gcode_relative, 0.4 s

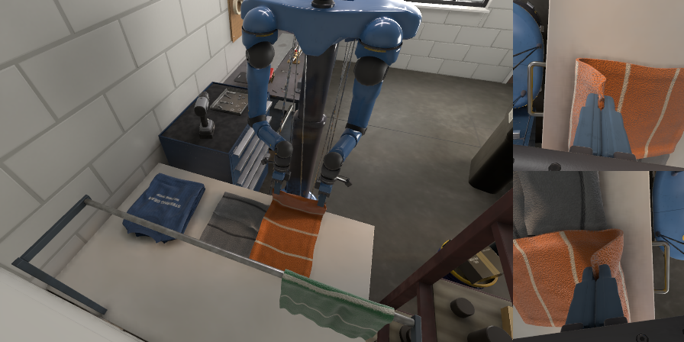R 335 -36 951, 28 0 -96, -96 -1 -28, 5. L 334 173 951, 28 0 -96, 96 0 28, 5. Base. Camera 1060 155 1902, -63 -26 -74, -36 93 -2

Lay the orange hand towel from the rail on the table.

T1 G91 G1 X-0.2 Y0.3 Z-14.7 A0.0 B0.0 C0.0 S0.0
T2 G91 G1 X0.1 Y0.0 Z-14.7 A0.0 B0.0 C0.0 S4.2
